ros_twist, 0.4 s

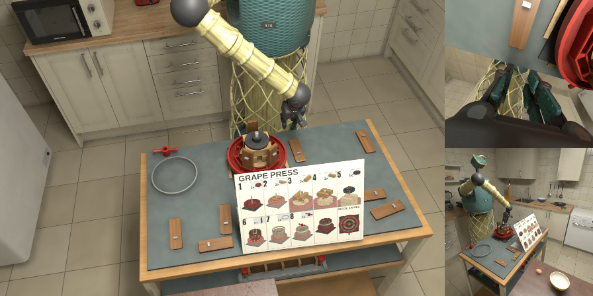R 493 97 984, -35 -10 -93, 25 -97 1, 29. Base. Camera 1598 34 2110, -64 -13 -76, -11 99 -8

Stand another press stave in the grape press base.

twist: {linear: {x: 0.148, y: 0.086, z: -0.034}, angular: {x: -0.19, y: 0.69, z: 0.01}}
gripper: {position: 0.029}
cmd_vel: {linear: {x: 0.000, y: 0.000}, angular: {z: 0.000}}
